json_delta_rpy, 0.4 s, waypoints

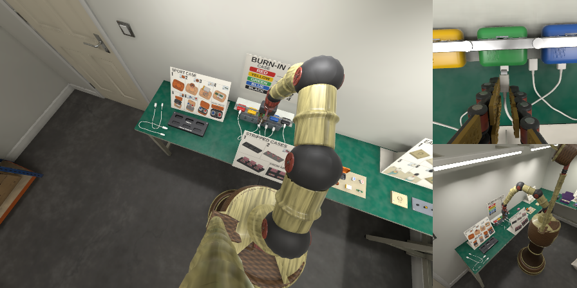R 637 120 130, 0 0 -100, 1 -100 0, 11. Base. Camera 34 213 1093, 33 13 -93, 35 -94 0

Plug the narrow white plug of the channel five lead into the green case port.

{"arm": {"position": {"x": 4.8, "y": 0.2, "z": 0.2}, "grip": 0.00}}
